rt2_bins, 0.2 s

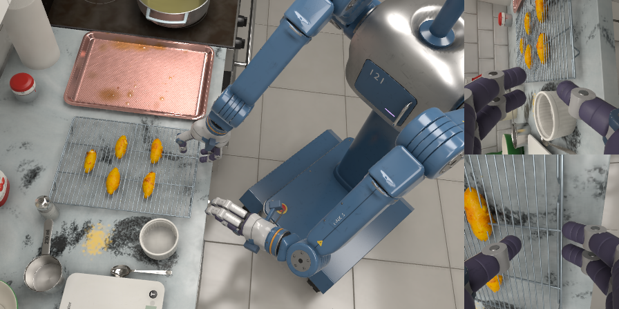R 585 -217 962, 24 -25 -94, -66 66 -34, 37, tips 0 -27 145, 12 26 147, -12 26 147. L 658 -38 1013, 25 -89 -39, -21 34 -92, 27, tips 0 23 145, 12 -22 147, -12 -22 147. Camera 939 223 1981, -37 -32 -87, -76 64 8

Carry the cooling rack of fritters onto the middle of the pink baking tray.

0 128 128 128 128 128 128 181 128 128 128 128 128 128 128 128 128 128 128 127 128 128 128 199 128 128 128 128 128 128 128 128 128
